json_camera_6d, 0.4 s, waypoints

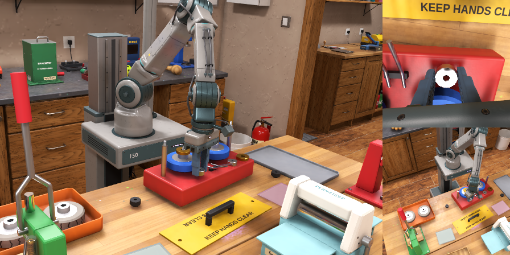R 25 122 1192, -6 94 32, -59 23 -78, 31. Base. Camera 599, 7 -94 -33
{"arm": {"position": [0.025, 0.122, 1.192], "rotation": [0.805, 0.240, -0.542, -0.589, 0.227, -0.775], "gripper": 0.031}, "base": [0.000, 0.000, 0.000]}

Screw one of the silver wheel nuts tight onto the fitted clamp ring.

{"arm": {"position": [0.019, 0.061, 1.182], "rotation": [0.985, 0.116, -0.129, -0.159, 0.310, -0.937], "gripper": 0.021}, "base": [0.000, 0.000, 0.000]}
